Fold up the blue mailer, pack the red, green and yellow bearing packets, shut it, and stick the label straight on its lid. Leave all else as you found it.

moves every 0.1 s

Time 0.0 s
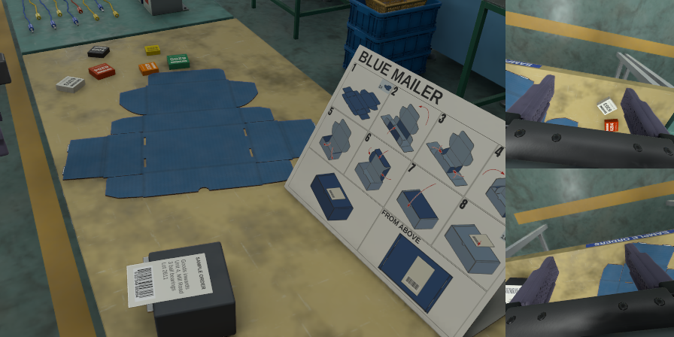C537 R403609415500600500457500590094e314563398 L359610510500600500457500590094e268561506

hold
B504496503
B514488511
B525478521
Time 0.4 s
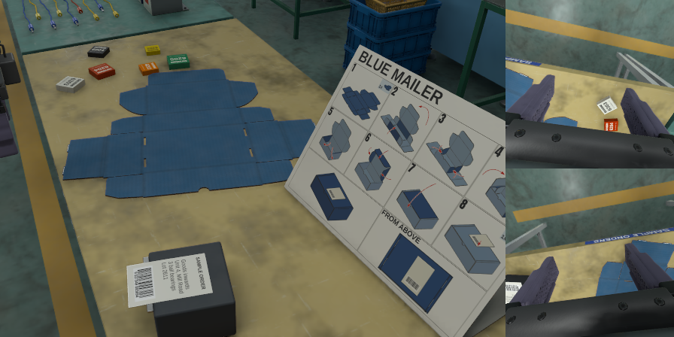C537 R408610417500600500455500589094e318563398 L361610511500600500455500589094e270561505

B533472527
B534471527
B528476522
B516486514
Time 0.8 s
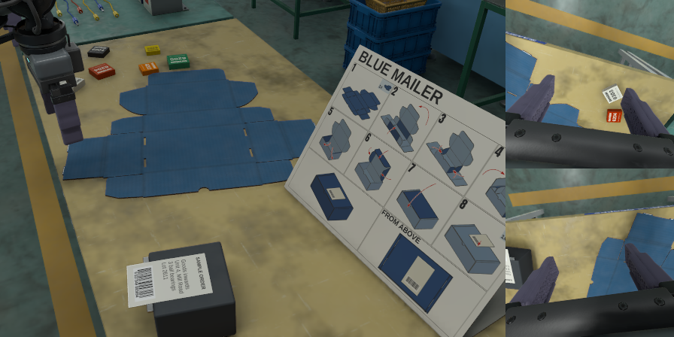C537 R428609423500600500448500585094e339563398 L375610514500600500448500585094e284561502

hold
hold
hold
hold
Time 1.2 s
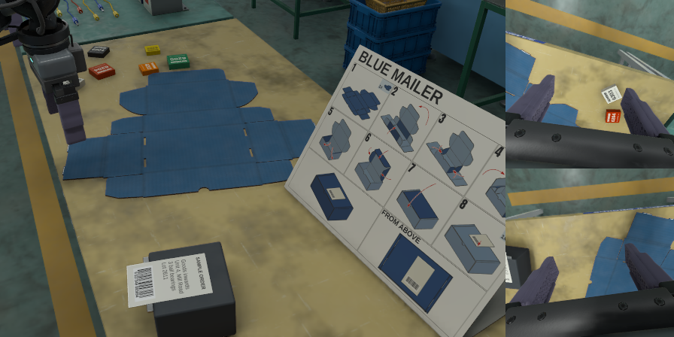C537 R427609424500600500448500585094e341563398 L374610514500600500448500585094e285561501

hold
hold
hold
R500504500e500504500 L500504500e500504500
R500511500e500511500 L500511500e500511500
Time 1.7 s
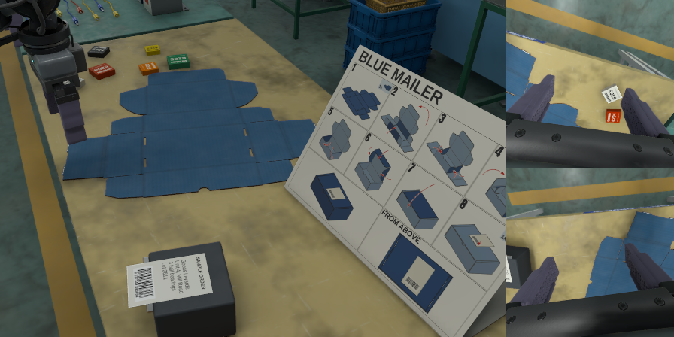C537 R428610424500600500448500585094e341563398 L374611515500600500448500585094e285561501

R499518500e500518500 L499518500e500518500
R500523500e500521500 L500523500e500521500
R500526500e500521500 L500526500e500521500
R500524500e500520500 L500524500e500520500
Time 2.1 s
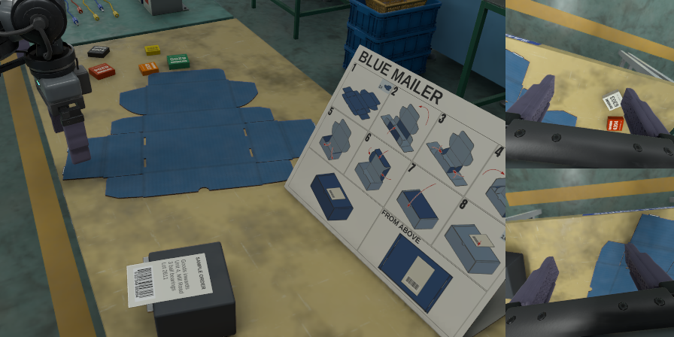C537 R427620424500600500448500585094e341572398 L374621515500600500448500585094e285570501

R500520500e500520500 L500520500e500520500
R500518500e500520500 L500518500e500520500
R500519500e500520500 L500519500e500520500
R500520500e500520500 L500520500e500520500
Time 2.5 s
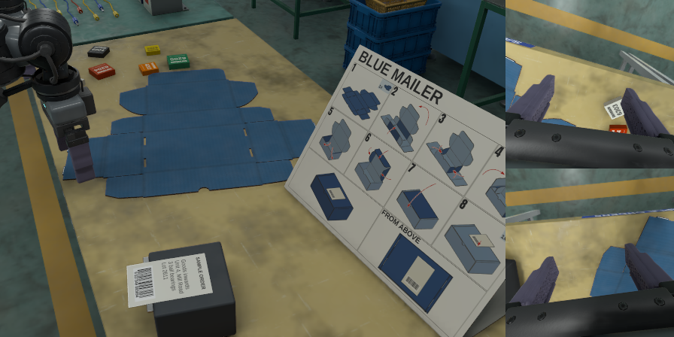C537 R427629424500600500448500585094e341581398 L374630515500600500448500585094e284579501

R500516500e501520500 L500516500e500520500
R501509500e501516500 L500509500e501516500
R501502500
hold
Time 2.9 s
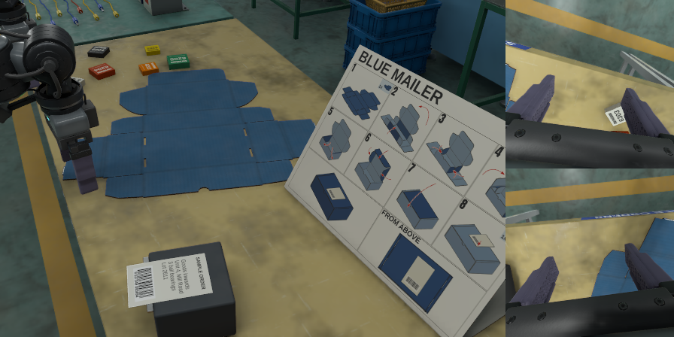C537 R428634424500600500448500585094e341587398 L374635515500600500448500585094e284586501

hold
hold
L500500500
R500500500500488500500 L506502494500503497500
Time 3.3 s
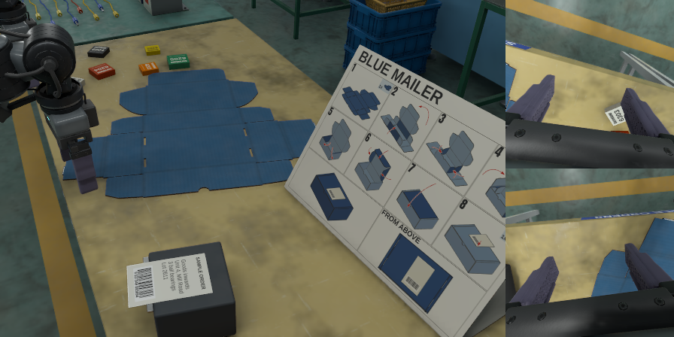C537 R428634424500600500445500584094e341587398 L374635514501600500448500586094e285585501

R500500500500467500500 L517506483501509492500
R500504504501461499460 L523509475501513489500
R501511512503471498460 L525510474501514488500
R502515518505480497460 L525509475501514488500
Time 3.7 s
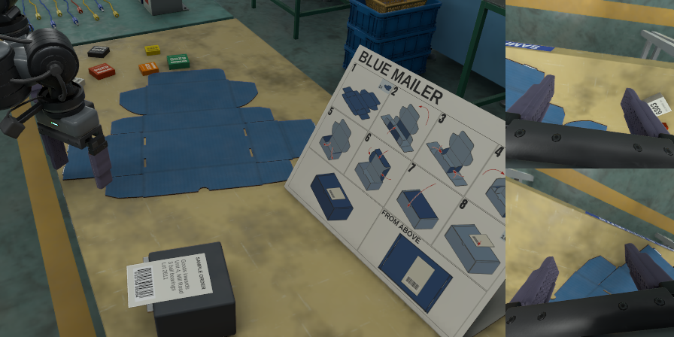C537 R428637427502600503412500548094e340587401 L384639504517599500466506594094e285585499

R502515518506483497500 L525509475501514487500
R502515518506484497460 L525509474501514487500
R502516518505484497463 L524509474501513488500
R503515519505483497500 L525509475501513488500
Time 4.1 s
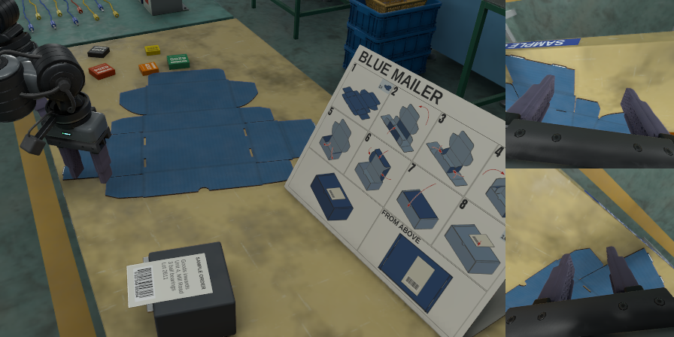C537 R429644435504599512403501524040e340587405 L395643492535594496488508599094e286585499

R503515519506483497500 L526509475501514487500
R502515518506484497500 L525509475501514487500
R502515518505484497500 L525509474501514488500
R502515518505483497500 L526508474501514488500
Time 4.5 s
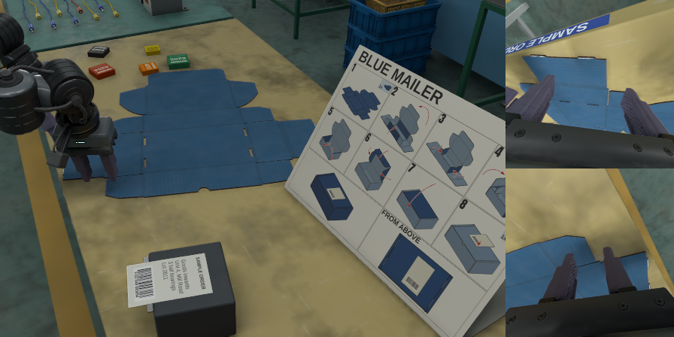C537 R430651444504598522400504498039e343586408 L407647480550586488512507599094e291583500

R503515517506483496500 L525508475501513487500
R503515513504488497500 L524509475501513487500
R503516506502495499500 L525509474501514488500e525488503
R503511502 L520510481501511491500e524487505
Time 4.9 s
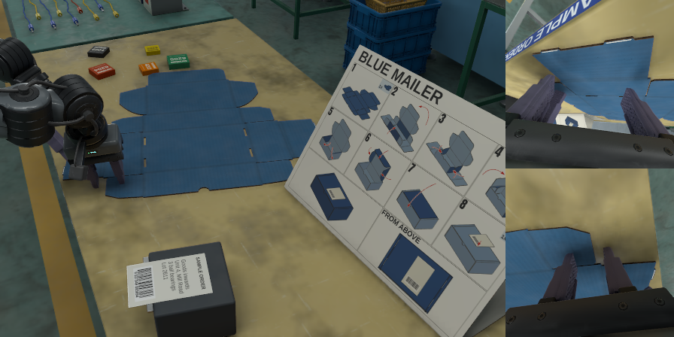C537 R431657448503596527402508484039e347585407 L418651469562576478532501595094e300579500

R502504500500500500500 L509512493500505495500
R500502500 L500515499
L499515501e509495502
L501510501e509494504
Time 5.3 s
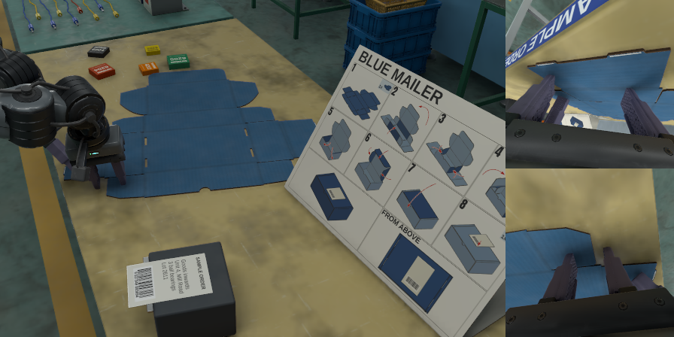C537 R431657448503596527402507484039e348584407 L419656468564574477535500594094e305576500

hold
hold
R508502502 L498508501
R515502504 L498510501
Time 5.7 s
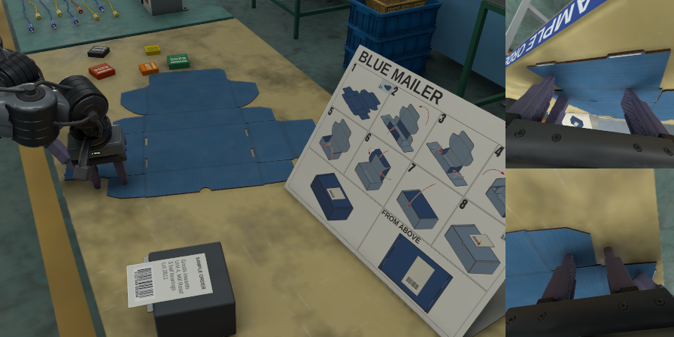C537 R433658449502596527402507484039e349584408 L419656468564573476535500594094e306576501

R515501504501500498500
R506501501501500497500 L497510501501500502500
R501496500501500495500
R501491500501500493500
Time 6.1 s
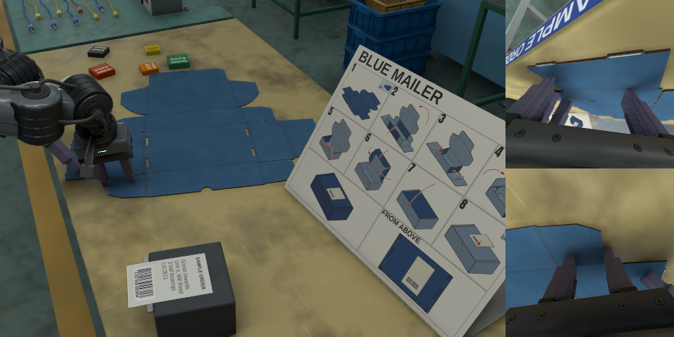C537 R435657450506596527402511483040e351583407 L419656468564573477534500594094e306576501

R502485500502500490500
R504482500502500489500
R507480501502500488500
R511479501502501488500
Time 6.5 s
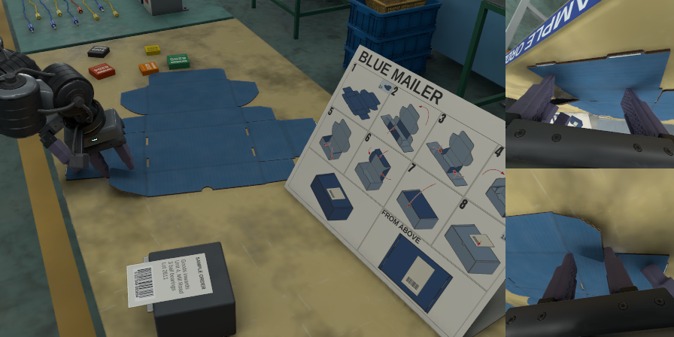C537 R437649450521593530405527483040e344586403 L420656468564573477534500594094e306576501

R517480502502501491500 L496510501
R523483503501500494500
R531488505500500499500
R535497505500500503500
